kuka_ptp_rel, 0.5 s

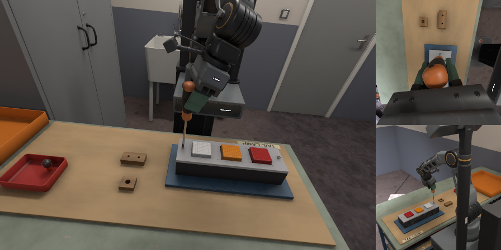R joints -7 11 111 -27 59 97, 471 -27 240, 7 -38 -92, -97 -23 2, 33. Torso joints 559. Base. Camera 880 -28 461, -81 0 -58, -7 99 8

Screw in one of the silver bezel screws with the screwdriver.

PTP_REL {A1 4.80, A2 11.73, A3 -16.58, A4 12.67, A5 20.48, A6 44.74}
GRIP(0.0)
